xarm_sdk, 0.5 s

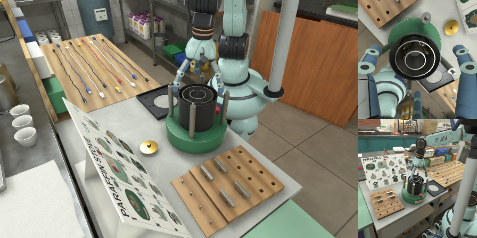R 321 194 233, 5 1 -100, 43 -90 2, 142, tips 0 -82 147, 71 41 146, -71 41 147. Base. Camera 740 706 627, -43 -64 -64, -83 56 0
arm.set_servo_cartesian([321.5, 194.0, 232.9, 179.1, -2.8, 25.7])
arm.set_gripper_position(850)
arm.move_thumb(0.0, -81.9, 146.5)
arm.move_index(71.3, 41.0, 146.4)
arm.move_middle(-71.2, 41.2, 146.8)
base.move(0.0, 0.0, 0.0)

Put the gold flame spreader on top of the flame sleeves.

arm.set_servo_cartesian([405.5, 181.8, 277.1, 179.6, -1.6, 25.7])
arm.set_gripper_position(656)
arm.move_thumb(0.0, -64.6, 146.8)
arm.move_index(51.3, 29.4, 146.8)
arm.move_middle(-52.4, 30.7, 147.2)
base.move(-0.1, 0.3, 0.0)
